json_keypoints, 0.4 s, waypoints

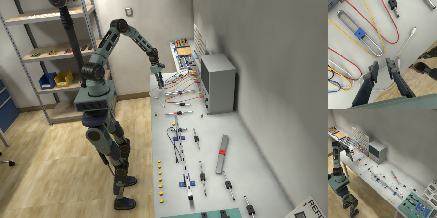R 446 336 92, 15 -16 -98, -49 -87 7, 26. Base. Camera 455 -1410 994, -1 84 -55, 99 -6 -10
{"arm": {"points": [428.0, 355.3, 208.9, 457.6, 356.0, 90.3, 434.8, 315.7, 93.4]}, "base": [0.0, 0.0, 0.000]}

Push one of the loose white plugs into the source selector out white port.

{"arm": {"points": [420.4, 267.1, 200.1, 462.1, 239.4, 88.6, 424.9, 211.8, 91.2]}, "base": [0.5, 0.2, 0.000]}
